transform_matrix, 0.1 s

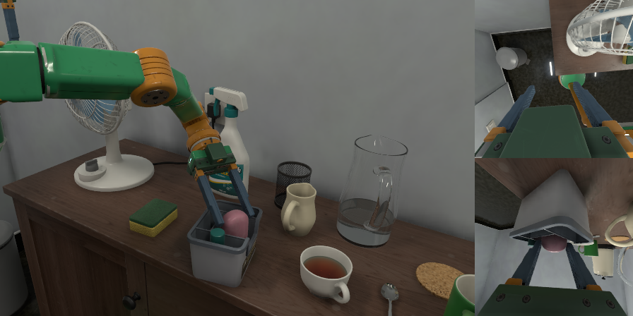R 341 -389 905, -42 -71 -57, 86 -51 0, 51. L 347 253 1134, 0 0 -100, 0 -100 0, 80. Camera -152 -668 1274, 80 45 -41, 50 -86 4
right matrix: 0.289 0.858 -0.425 0.341 0.488 -0.514 -0.705 -0.389 -0.823 -0.003 -0.568 0.905; gripper: 0.051
left matrix: 1.000 0.002 -0.002 0.347 0.002 -1.000 0.000 0.253 -0.002 0.000 -1.000 1.134; gripper: 0.080

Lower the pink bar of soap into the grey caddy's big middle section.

right matrix: 0.289 0.858 -0.425 0.341 0.488 -0.514 -0.706 -0.390 -0.824 -0.003 -0.567 0.904; gripper: 0.066
left matrix: 1.000 0.003 -0.001 0.347 0.003 -1.000 0.000 0.253 -0.001 0.000 -1.000 1.134
